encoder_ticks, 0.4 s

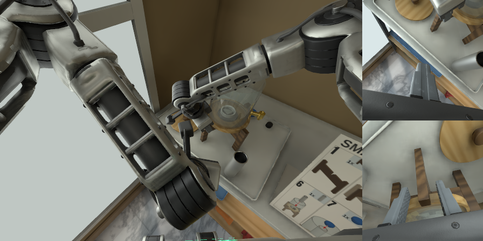R joints 95 10 -126 92 -101 78 -28, 448 -112 884, 19 -41 -89, 91 41 0, 45. L joints 100 -7 -117 132 -130 86 134, 276 -41 955, 56 -14 -82, -24 -97 0, 0. Torso joints 466. Base. Head -3 52. Camera 116 -4 1332, 62 -3 -78, -5 -100 0
3128,2156,619,3095,902,2940,1726,45,3183,1968,722,3548,572,3023,3568,0,466,0,0,2048,2015,2634

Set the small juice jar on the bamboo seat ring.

3228,2190,710,3140,1018,3032,1792,45,3183,1968,722,3548,572,3024,3568,0,466,0,0,2048,2015,2632
